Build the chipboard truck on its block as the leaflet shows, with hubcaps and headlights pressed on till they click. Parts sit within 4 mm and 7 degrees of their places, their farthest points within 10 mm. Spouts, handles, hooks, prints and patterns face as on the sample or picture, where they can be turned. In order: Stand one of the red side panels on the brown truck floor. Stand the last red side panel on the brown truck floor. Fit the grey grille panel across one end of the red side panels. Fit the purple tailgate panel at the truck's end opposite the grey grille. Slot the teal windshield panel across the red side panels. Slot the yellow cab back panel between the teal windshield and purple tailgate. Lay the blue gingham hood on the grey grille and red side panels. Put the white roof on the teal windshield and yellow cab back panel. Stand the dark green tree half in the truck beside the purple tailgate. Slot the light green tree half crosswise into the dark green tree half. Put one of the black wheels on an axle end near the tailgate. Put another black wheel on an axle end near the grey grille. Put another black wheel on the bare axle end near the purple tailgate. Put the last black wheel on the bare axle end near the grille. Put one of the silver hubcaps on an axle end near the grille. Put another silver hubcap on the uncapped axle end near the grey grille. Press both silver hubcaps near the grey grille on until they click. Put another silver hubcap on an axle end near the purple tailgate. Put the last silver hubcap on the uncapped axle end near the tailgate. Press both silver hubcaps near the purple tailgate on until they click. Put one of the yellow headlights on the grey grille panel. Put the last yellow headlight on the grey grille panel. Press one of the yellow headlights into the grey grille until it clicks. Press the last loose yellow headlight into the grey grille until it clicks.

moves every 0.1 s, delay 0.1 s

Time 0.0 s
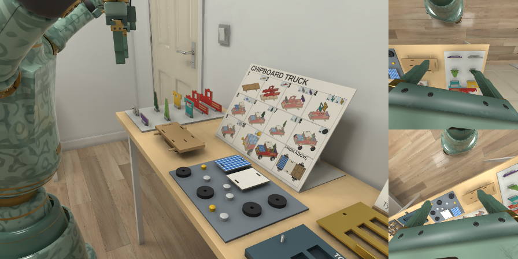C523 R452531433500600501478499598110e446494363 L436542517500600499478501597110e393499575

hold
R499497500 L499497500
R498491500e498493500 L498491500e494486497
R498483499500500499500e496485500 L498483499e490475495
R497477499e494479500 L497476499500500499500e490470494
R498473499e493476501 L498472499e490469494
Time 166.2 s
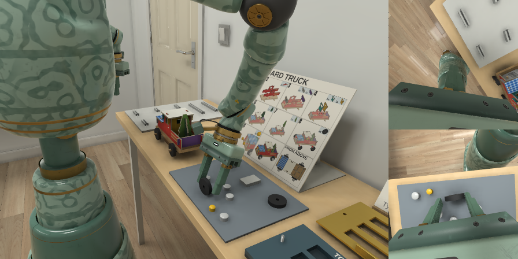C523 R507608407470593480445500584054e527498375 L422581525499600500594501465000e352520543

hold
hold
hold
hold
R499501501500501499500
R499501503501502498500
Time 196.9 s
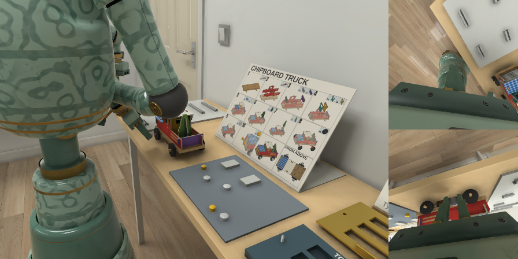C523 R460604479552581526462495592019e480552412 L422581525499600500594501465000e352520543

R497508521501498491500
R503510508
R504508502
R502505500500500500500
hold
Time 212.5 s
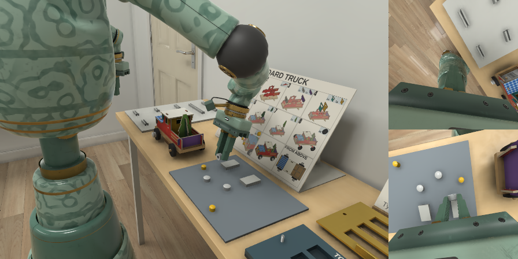C523 R519602440473595486452500588019e519521384 L422581525499600500594501465000e352520543

R488500566501502500500
R483501564
R478501563501502499500
R473501562
R471500561501502500500
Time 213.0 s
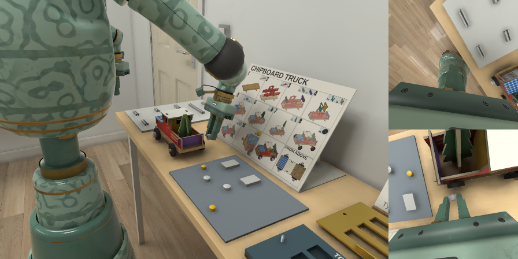C523 R512603476472595487455499589019e514528416 L422581525499600500594501465000e352520543

R471500558501502500500
R473502554501502500500
R482508536
R491513518
R498513505
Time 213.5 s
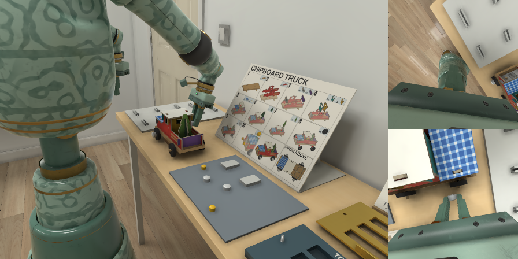C523 R498604504470595487457499590019e498525446 L422581526499600500594501465000e352520543

R500508501
R501504499
hold
hold
hold
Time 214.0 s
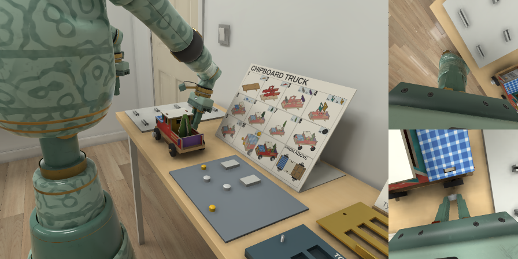C523 R497608505470595488457498590019e493525450 L422581525499600500594501465000e352520543

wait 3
R496501502500501499500
R493502503
R493502502500501499500
R495501500
R496501499
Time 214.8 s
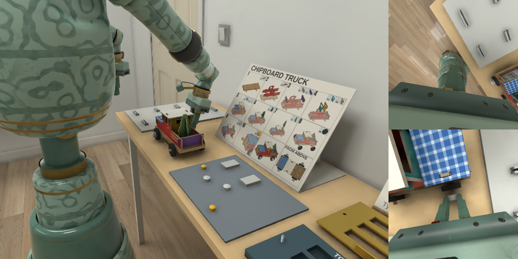C523 R495609506471595488459499591019e492525450 L422581525499600500594501465000e352520543

R497501498
hold
R499500499
R498500499
R498499500
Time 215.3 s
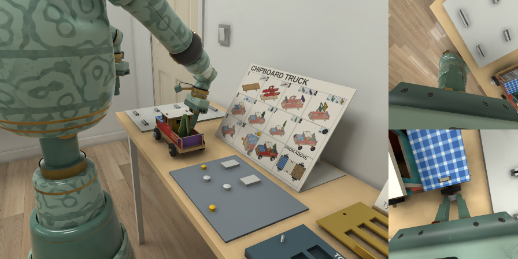C523 R494610506471595489459499591019e493526449 L422581525499600500594501465000e352520543

hold
R499499499
hold
R498500499
R498500499
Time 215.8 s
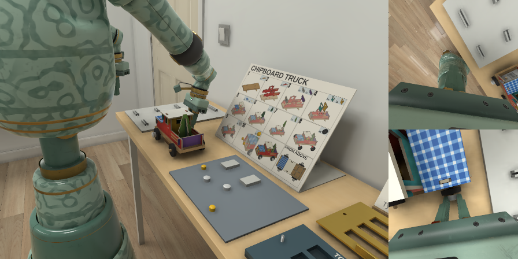C523 R493609506471595489459499591019e493526448 L422581525499600500594501465000e352520543

R497500498
hold
hold
hold
hold
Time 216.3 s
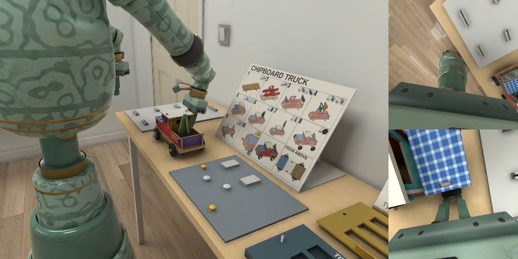C523 R492610505471595489459499591019e493527447 L422581525499600500594501465000e352520543

hold
R500499500500500500510 L504504489499504499500
R500497500 L509510476498509497500
R503488501 L514516462498514495500
R507479503502500500485 L518520453497519493500
R509484505511500499500 L524523449497521491500
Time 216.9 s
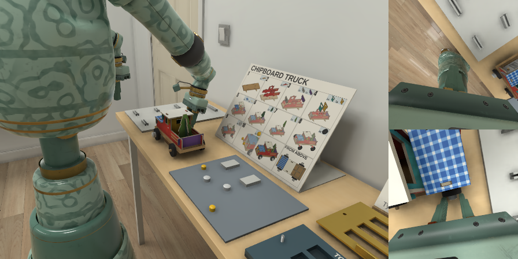C523 R492607506471595488459499591029e495527447 L426585516503600498589497454000e355525540

R508496505519500499485 L530525451497522491500
R505509504519500499500 L537526456498523490500
R503516503514500499500 L543525463499524489500
R501515502508500499500 L545524470500523489500
R500508501 L542523476500520490500
